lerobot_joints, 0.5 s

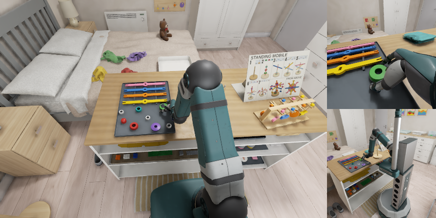R joints -6 45 120 -42 59, 635 101 798, 43 56 -71, 80 -60 1, 46, tips 15 5 124, 15 88 126, 6 44 74. Torso joints 573. Base. Head -5 50. Camera 17 166 1520, 64 -6 -77, -10 -100 0
{"j1.pos": -6.3, "j2.pos": 45.3, "j3.pos": 120.3, "j4.pos": -41.6, "j5.pos": 58.6, "grip.pos": 47, "thumb_x.pos": 15.5, "thumb_y.pos": 5.1, "thumb_z.pos": 124.4, "index_x.pos": 15.3, "index_y.pos": 87.9, "index_z.pos": 125.8, "middle_x.pos": 6.0, "middle_y.pos": 43.5, "middle_z.pos": 74.1, "t1.pos": 572.6, "forward.pos": 0.0, "left.pos": 0.0, "turn_left.pos": 0.0, "pan.pos": -5.5, "tilt.pos": 50.1}

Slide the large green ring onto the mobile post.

{"j1.pos": -6.3, "j2.pos": 45.0, "j3.pos": 120.4, "j4.pos": -41.4, "j5.pos": 58.6, "grip.pos": 36, "thumb_x.pos": 15.5, "thumb_y.pos": 12.8, "thumb_z.pos": 124.4, "index_x.pos": 15.3, "index_y.pos": 82.6, "index_z.pos": 125.8, "middle_x.pos": 6.0, "middle_y.pos": 43.5, "middle_z.pos": 74.2, "t1.pos": 572.6, "forward.pos": 0.0, "left.pos": 0.0, "turn_left.pos": 0.0, "pan.pos": -5.5, "tilt.pos": 50.1}
